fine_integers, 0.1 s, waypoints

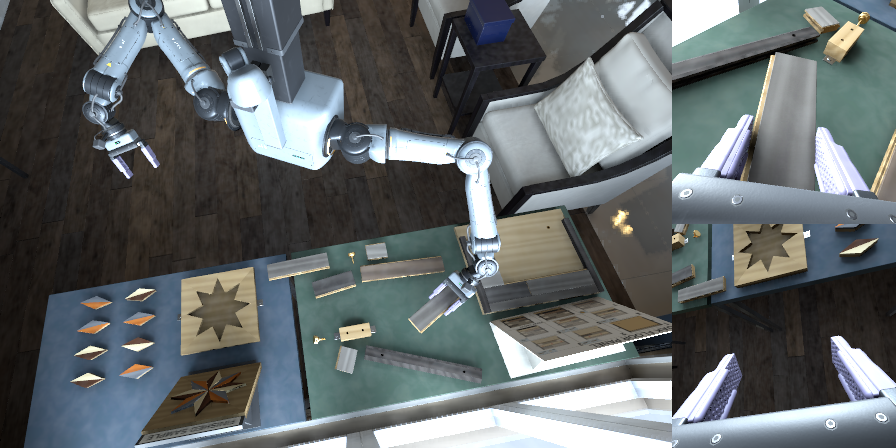R 294 -436 342, 35 45 -82, 56 -80 -20, 94. L 326 660 85, 68 -40 -62, -51 -86 0, 63. Base. Camera 670 445 1331, -37 -17 -91, -35 94 -4
29351,-43579,34215,-25944,-7317,-6852,9400,32597,66019,8466,25415,-6936,12327,6266,0,0,0

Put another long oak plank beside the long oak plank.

29347,-43520,34237,-26007,-7288,-6813,9400,31570,67046,8515,26314,-5007,12895,5270,-20,10,0
